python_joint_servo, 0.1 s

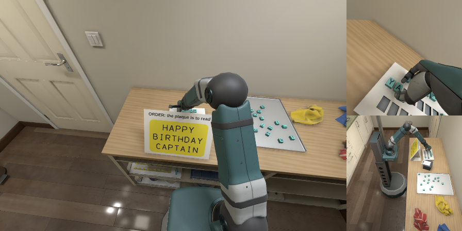R joints -19 41 103 3 20, 616 220 42, -9 18 -98, 99 6 -8, 15, tips 15 26 124, 16 67 125, 7 45 63. Torso joints 620. Base. Camera 17 182 747, 63 7 -77, 12 -99 0
arm.servo_j([-0.334, 0.710, 1.798, 0.046, 0.341])
arm.gripper.move(0.015)
arm.move_thumb(0.015, 0.026, 0.124)
arm.move_index(0.016, 0.067, 0.125)
arm.move_middle(0.007, 0.045, 0.063)
torso.move(0.620)
base.move(0.000, 0.000, 0.000)

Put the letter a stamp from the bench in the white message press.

arm.servo_j([-0.332, 0.645, 1.802, 0.108, 0.340])
arm.gripper.move(0.017)
arm.move_thumb(0.015, 0.025, 0.124)
arm.move_index(0.016, 0.069, 0.125)
arm.move_middle(0.007, 0.044, 0.068)
